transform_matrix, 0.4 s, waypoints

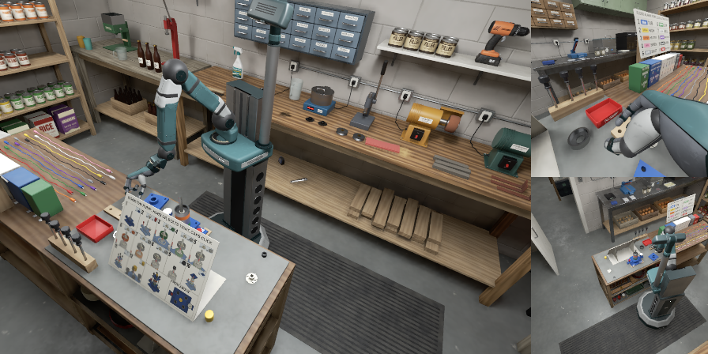R 552 -4 132, 50 47 -73, 68 -73 0, 15, tips 15 25 125, 15 67 125, 6 43 74. Base. Camera 857 1003 1008, -60 -52 -61, -70 70 9
matrix: 0.533 0.679 0.505 0.552 0.492 -0.734 0.468 -0.004 0.689 -0.001 -0.725 0.132; gripper: 0.015; thumb: 0.015 0.025 0.125; index: 0.015 0.067 0.125; middle: 0.006 0.043 0.074
base: 0.000 0.000 0.000

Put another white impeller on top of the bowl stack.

matrix: 0.610 0.482 0.629 0.537 0.339 -0.876 0.343 -0.114 0.716 0.004 -0.698 0.059; thumb: 0.015 0.025 0.124; index: 0.015 0.068 0.125
